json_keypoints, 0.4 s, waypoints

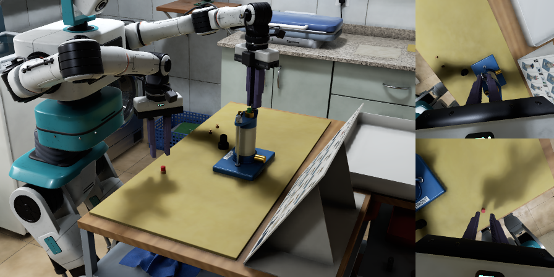R 347 -75 79, 0 0 -100, -74 -67 0, 30. L 568 114 192, 0 0 -100, 89 -45 0, 15. Base. Camera 910 -1219 713, -31 85 -42, 94 35 1
{"right": {"points": [346.7, -74.8, 199.0, 365.1, -58.0, 79.0, 328.3, -91.4, 79.0]}, "left": {"points": [567.7, 114.6, 311.9, 583.4, 106.4, 192.0, 552.4, 122.0, 191.9]}, "base": [0.0, 0.0, 0.000]}

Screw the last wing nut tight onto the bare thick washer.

{"right": {"points": [346.8, -75.0, 199.0, 364.9, -58.3, 79.0, 328.5, -91.4, 79.0]}, "left": {"points": [568.7, 113.6, 311.8, 570.6, 103.3, 191.9, 566.3, 123.0, 191.8]}}
